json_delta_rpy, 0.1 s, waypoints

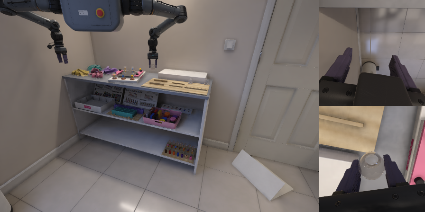R 344 -345 946, 0 0 -100, 0 100 0, 46. L 301 450 991, 0 0 -100, -53 -85 0, 76. Base. Camera -1108 -375 1239, 90 -2 -44, -2 -100 1

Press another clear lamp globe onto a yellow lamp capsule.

{"right": {"position": {"x": 79.8, "y": 64.6, "z": -0.1}, "rotation": {"roll": 0.0, "pitch": -0.2, "yaw": -0.2}, "grip": 0.38}, "left": {"position": {"x": -0.1, "y": 0.1, "z": 0.0}, "rotation": {"roll": -0.2, "pitch": -0.1, "yaw": 0.0}}, "base": {"forward": 0.1, "left": 0.0, "turn_left": 0.0}}
